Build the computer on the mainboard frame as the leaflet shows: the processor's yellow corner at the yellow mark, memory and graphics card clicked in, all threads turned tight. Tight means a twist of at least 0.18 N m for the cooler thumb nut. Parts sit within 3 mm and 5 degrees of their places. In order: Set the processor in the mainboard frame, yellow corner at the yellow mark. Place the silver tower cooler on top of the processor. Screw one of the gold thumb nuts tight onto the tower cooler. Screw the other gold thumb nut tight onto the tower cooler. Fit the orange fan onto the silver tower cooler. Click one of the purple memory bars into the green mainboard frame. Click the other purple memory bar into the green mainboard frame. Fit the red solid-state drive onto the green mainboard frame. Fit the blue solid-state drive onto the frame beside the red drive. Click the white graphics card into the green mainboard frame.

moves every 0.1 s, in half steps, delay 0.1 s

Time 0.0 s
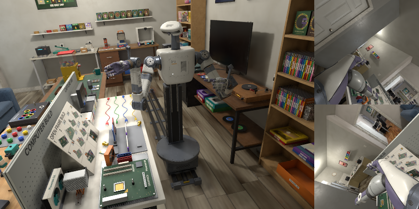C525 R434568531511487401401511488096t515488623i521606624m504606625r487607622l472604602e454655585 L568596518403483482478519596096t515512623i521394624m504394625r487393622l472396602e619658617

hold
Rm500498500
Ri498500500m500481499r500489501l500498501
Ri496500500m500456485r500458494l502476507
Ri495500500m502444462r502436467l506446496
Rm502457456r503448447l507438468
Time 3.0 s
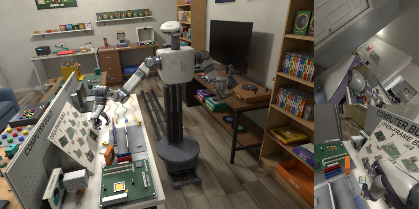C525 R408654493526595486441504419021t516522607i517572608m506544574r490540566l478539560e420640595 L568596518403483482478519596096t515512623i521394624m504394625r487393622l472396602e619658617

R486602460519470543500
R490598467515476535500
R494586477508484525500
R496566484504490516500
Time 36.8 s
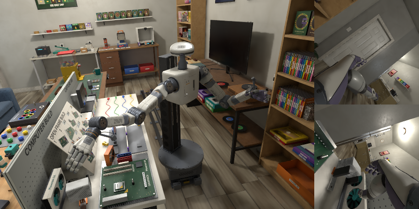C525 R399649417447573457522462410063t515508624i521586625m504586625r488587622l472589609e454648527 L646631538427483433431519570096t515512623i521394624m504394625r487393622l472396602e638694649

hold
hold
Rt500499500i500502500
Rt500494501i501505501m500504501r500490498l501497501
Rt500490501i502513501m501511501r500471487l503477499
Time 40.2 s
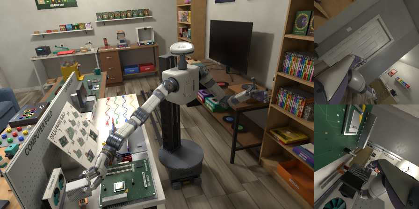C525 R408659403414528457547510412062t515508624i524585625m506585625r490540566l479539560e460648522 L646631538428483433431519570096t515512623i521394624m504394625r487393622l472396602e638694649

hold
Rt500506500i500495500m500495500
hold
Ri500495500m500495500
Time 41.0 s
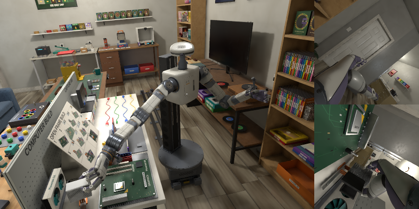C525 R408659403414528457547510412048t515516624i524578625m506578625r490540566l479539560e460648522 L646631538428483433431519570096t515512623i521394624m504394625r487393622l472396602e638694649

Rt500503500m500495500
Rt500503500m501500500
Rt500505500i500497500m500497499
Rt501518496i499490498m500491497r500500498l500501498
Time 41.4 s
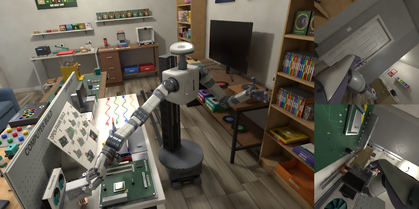C525 R408659403414528457547510412043t515519624i524579625m506575626r490540566l479539560e460648522 L646631538428483433431519570096t515512623i521394624m504394625r487393622l472396602e638694649

Rt502528492i499484497m499484495r500500497l500500497
Rt503532490i499484497m499482494r500500497l501500497
Rt503532489i499483497m499481494r500500497l501500497
Rr500500497
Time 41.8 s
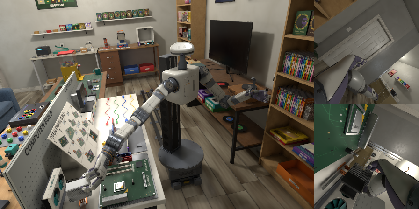C525 R408659403414528457547510412039t516521624i524576625m506574625r490540563l479539556e460648522 L646631538427483433431519570096t515512623i521394624m504394625r487393622l472396602e638694649

Rt503532489r500500497l500500498
Rr500500497l500500498
hold
R500494500r500501497l500501498
R498486499
R498478499
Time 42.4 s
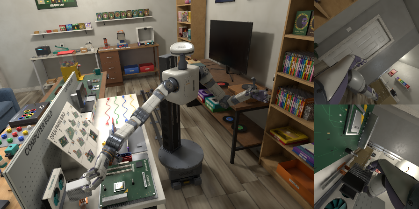C525 R408659403414528457547510412039t516521624i524576625m506573625r490540558l479540553e461648522 L646631538427483433431519570096t515512623i521394624m504394625r487393622l472396602e638694649

R500476500t501532489r500501499l500501499
hold
R500490502
Rr499501499l500501499
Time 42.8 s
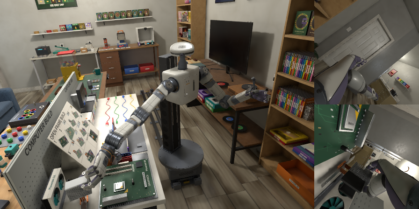C525 R408656403414528457547510412039t517521624i524576625m506573625r490541557l478541552e461647522 L646631538427483433431519570096t515512623i521394624m504394625r487393622l472396602e638694649

R500496502
hold
hold
hold
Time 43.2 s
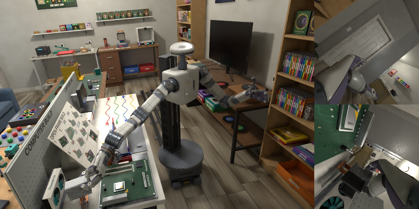C525 R408656403414528457547510412039t517521624i524576625m506573625r490542556l478542551e460647522 L646631538427483433431519570096t515512623i521394624m504394625r487393622l472396602e638694649

Rt499532489r500501499
hold
R502494501
R502494501500500502500
hold
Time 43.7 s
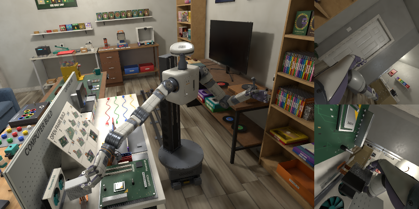C525 R408656403414528457547510412039t516521624i524576625m506573625r490543556l478542551e460647522 L646631538427483433431519570096t515512623i521394624m504394625r487393622l472396602e638694649

hold
R500498500
hold
R500496500 L500498502
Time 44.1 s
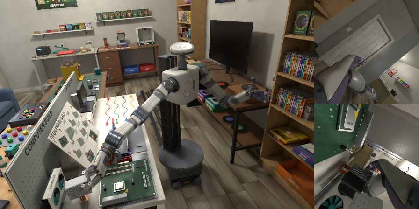C525 R408655403414528458547510412039t516521624i524576625m506573625r490543556l478542551e461647522 L646631538427483433431519570096t515512623i521394624m504394625r487393622l472396602e638694649

R500488502e502492500 L500490502e500490500
R500476502e500482500 L500478502e500478500
R500464502e500470500 L500468502e500466500
R500456502e500460500 L500460502e500460500
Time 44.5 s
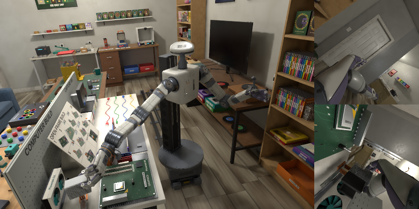C525 R408654403414528458547510412039t516521624i524576625m506573626r490543556l478542551e461645522 L646629538427483433431519570096t515512623i521394624m504394625r487393622l472396602e638692649

R502446501e500452500 L502450500e501452498
R502440501e500448500 L500442502e505448497
R500444502e500450500 L500446502e504450499
R500448502e500452500 L500452502e502452500
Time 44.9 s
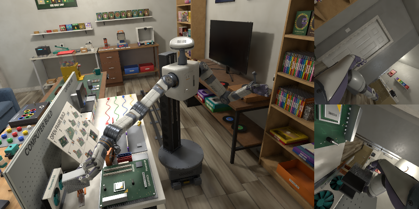C525 R408642403414528458547510412039t516521624i524576625m506573626r490543556l478542551e461633522 L646618538427483433431519570096t515512623i521394624m504394625r487393622l472396602e638680648

R500452500e500454500 L500456500e500454500
R500454500e500454500 L500456500e498456500
R500450502e500454500 L500452502e500454500
R500452502e500454500 L502454501e498454500
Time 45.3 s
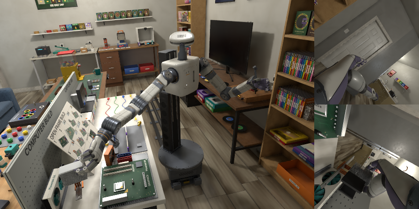C525 R408633403414528458547510412039t516521624i524576625m506573626r490543556l478542551e461624522 L646609538427483433431519570096t515512623i521394624m504394625r487393622l472396602e638671648

R500450502e500454500 L502454501e500454500
R500452500e500454500 L500456502e500456500
R502454500e500456500 L500456502e500458500
R500454502e500458500 L500456502e500458500
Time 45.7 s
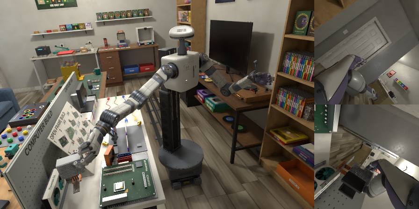C525 R408624403414528458547510412039t516521624i524576625m506573626r490543556l478542551e461617521 L646600538427483433431519570096t515512623i521394624m504394625r487393622l472396602e638664648

R500454502e500458500 L500456502e500456500
R500452502e500456500 L500456502e500456500
R502454501e500456500 L500458502e498456500
R502454501e500456500 L502458501e498456500
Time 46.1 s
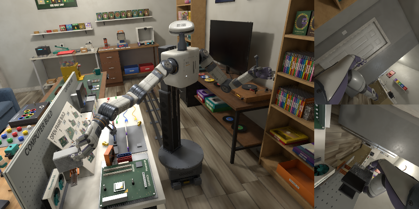C525 R408616403414528458547510412039t516521624i524576625m506573626r490543556l478542551e461608521 L646591538427483433431519570096t515512623i521394624m504394625r487393622l472396602e638655648

R502454501e500454500 L500456502e500454500
R500450500e500452500 L500454502e500454500
R500452502e500454500 L500454502e500454500
R500458502e500456500 L500460502e498458500
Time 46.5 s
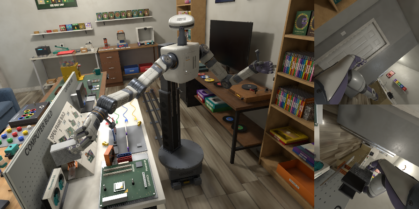C525 R408605403414528458547510412039t516521624i524576625m506573626r490543556l478542551e461597521 L646581538427483433431519570096t515512623i521394624m504394625r487393622l472396602e638643648

R500466502e500462502 L500470500e494462501
R500478502t499532489m500482493e500476500 L500482500e496476501
hold
R502496500 L502498501
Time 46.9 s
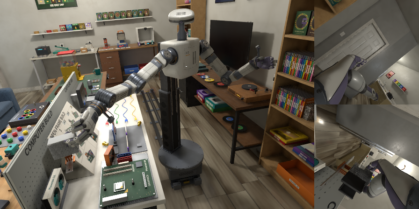C525 R408600403414528458547510412039t516521624i524576625m506573625r490543556l478542551e461591522 L646576538427483433431519570096t515512623i521394624m504394625r487393622l472396602e637638649

hold
hold
hold
R501496504
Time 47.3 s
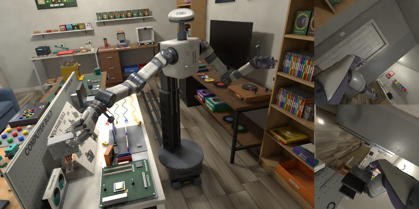C525 R408600403414528458547510412039t514521624i524575625m507574625r490543556l478542551e461591521 L646576538427483433431519570096t515512623i521394624m504394625r487393622l472396602e638638649

R508502515
R514508525e470540530
R521512536500502500500t502532489m499481493e478560536
R527516553500506500500e493584539
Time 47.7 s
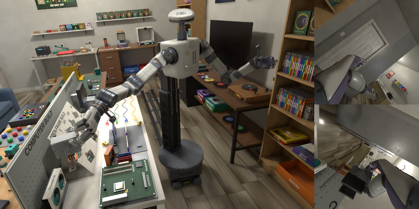C525 R410601406414528457547510412039t514521624i524575625m507574625r490543556l478542551e458595525 L646576538427483433431519570096t515512623i521394624m504394625r487393622l472396602e638638649

R533522568500510500500e501598545
R536526582500514500500e508600551
R542528589498518500500e517594552
R546530594499522502500
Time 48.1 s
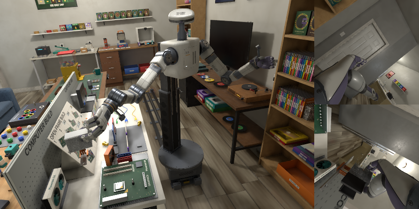C525 R417606420411528463541510409039t515521624i524575625m507573625r490543556l478542551e457613534 L646576538427483433431519570096t515512623i521394624m504394625r487393622l472396602e638638649

R547532593500522502500
R549532593500522500500
R551534592500522500500
R551534591500522500500
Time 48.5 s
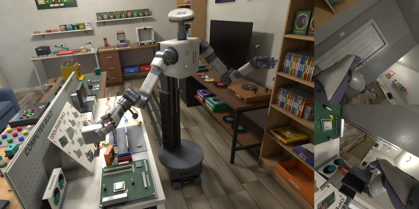C525 R425613439407528476527509404039t515521624i524575625m507573625r490543556l478542551e462630545 L646576538427483433431519570096t515512623i521394624m504394625r487393622l472396602e637638649

R551534591500522502500t503533489
R551534591500522502500
R551534591502522500500
R553536590502522500500
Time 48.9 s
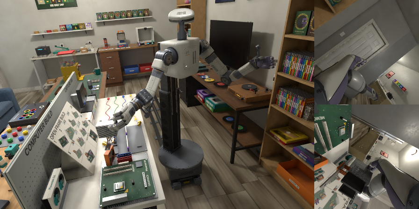C525 R434620459404527490513510401039t516521624i524575625m507573625r490543556l478542551e468642555 L646576538427483433431519570096t515512623i521394624m504394625r487393622l472396602e637638649

R552536588500520500500
R552540588500520500500
R550540587500520500500
R550542587502522501500e536530555
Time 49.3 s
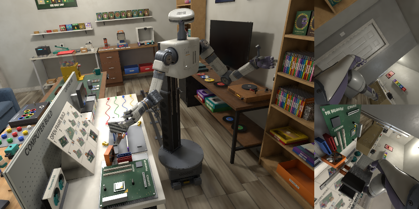C525 R443628478404528504499509400039t516521624i524575625m507573625r490543556l478542551e476650567 L646576538427483433431519570096t515512623i521394624m504394625r487393622l472396602e637638649

R549544585502522501500e534526555
R551548584502520500500e535524557
R551554582500520500500e521516561
R547560575500518500500e491504558
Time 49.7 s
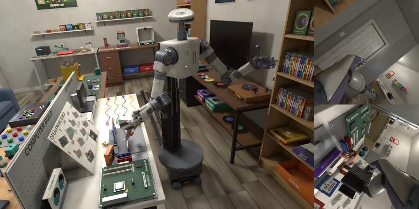C525 R453639498406528519483510402039t516521624i524575625m507573625r490543556l478542551e483656583 L646576538427483433431519570096t515512623i521394624m504394625r487393622l472396602e638638649

R539564567500514500500e485500555
R528562547502508500500e497502546
R519554526
R510532508
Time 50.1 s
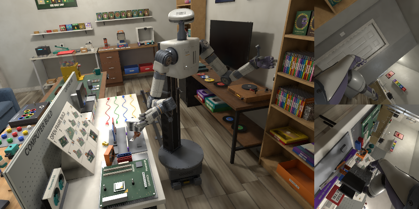C525 R459651509407528526476510403039t516521624i524575625m507573625r490543556l478542551e481656592 L646576538427483433431519570096t515512623i521394624m504394625r487393622l472396602e638638649

R506514501
hold
hold
hold
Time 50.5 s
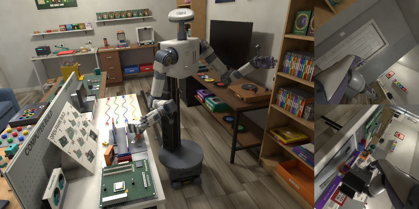C525 R459653509407527526476510403039t516521624i524575625m507573625r490543556l478542551e482657593 L646576538427483433431519570096t515512623i521394624m504394625r487393622l472396602e638638649

R501508498501502504500
R502518493502504508500
R502520493502504508500
R501516498501502506500
